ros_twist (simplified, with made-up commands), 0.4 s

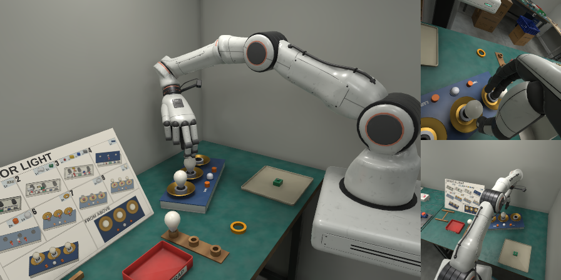R 656 -118 149, -1 0 -100, -69 72 1, 54, tips 21 28 176, 33 104 178, 9 104 178, -14 57 93, -31 55 85. Base. Camera 151 775 594, 39 -84 -37, -91 -41 -1

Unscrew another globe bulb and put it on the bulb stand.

twist: {linear: {x: -0.016, y: -0.022, z: -0.045}, angular: {x: 0.00, y: 0.00, z: 0.00}}
gripper: {position: 0.054}
thumb: {thumb_x: 0.000, thumb_y: 0.000, thumb_z: 0.000}
index: {index_x: 0.000, index_y: 0.000, index_z: 0.000}
middle: {middle_x: 0.000, middle_y: 0.000, middle_z: 0.000}
ring: {ring_x: 0.000, ring_y: 0.000, ring_z: 0.000}
little: {little_x: 0.000, little_y: 0.000, little_z: 0.000}
cmd_vel: {linear: {x: 0.000, y: 0.000}, angular: {z: 0.000}}
